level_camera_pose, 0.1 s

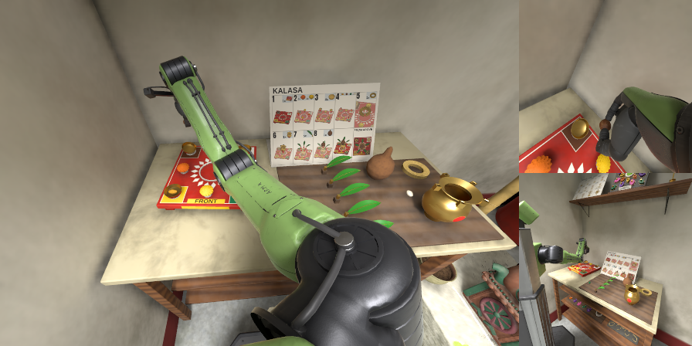R -249 376 622, 1 100 0, -33 0 94, 7, tips 18 31 106, 18 62 108, 7 45 64, -10 42 57. Base. Head -50 45. Camera 1321, 0 71 71, 100 0 0
R438594405501600500467500594007t500500500i500500500m500500500r500500500 B500500500 E500500

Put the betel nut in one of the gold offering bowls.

R438599405501600500467500594003t500502499i501496498r500499501
